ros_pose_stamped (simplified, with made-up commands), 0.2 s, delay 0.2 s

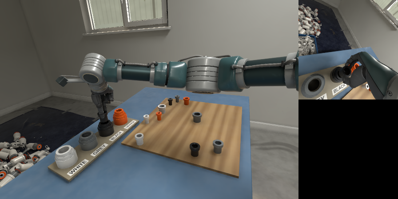R 712 -410 108, 0 0 -100, 43 -90 0, 32, tips 15 23 124, 24 70 126, 6 69 125, -10 43 56, -22 42 51. Base. Camera 376 125 406, 23 -89 -40, -97 -22 -9
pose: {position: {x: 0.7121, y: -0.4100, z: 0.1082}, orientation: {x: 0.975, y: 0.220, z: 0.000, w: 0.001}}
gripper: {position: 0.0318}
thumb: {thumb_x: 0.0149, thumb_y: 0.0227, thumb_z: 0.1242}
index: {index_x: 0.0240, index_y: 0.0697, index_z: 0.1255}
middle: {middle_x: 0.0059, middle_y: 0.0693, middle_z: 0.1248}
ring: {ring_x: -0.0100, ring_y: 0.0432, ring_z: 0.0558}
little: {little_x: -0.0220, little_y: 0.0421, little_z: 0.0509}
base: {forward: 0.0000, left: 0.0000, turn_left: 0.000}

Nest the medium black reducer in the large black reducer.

pose: {position: {x: 0.7117, y: -0.4100, z: 0.0893}, orientation: {x: 0.975, y: 0.221, z: 0.000, w: 0.001}}
gripper: {position: 0.0173}
thumb: {thumb_x: 0.0161, thumb_y: 0.0348, thumb_z: 0.1219}
index: {index_x: 0.0228, index_y: 0.0624, index_z: 0.1243}
middle: {middle_x: 0.0060, middle_y: 0.0654, middle_z: 0.1237}
ring: {ring_x: -0.0101, ring_y: 0.0435, ring_z: 0.0557}
little: {little_x: -0.0216, little_y: 0.0421, little_z: 0.0508}
base: {forward: -0.0001, left: 0.0000, turn_left: 0.000}
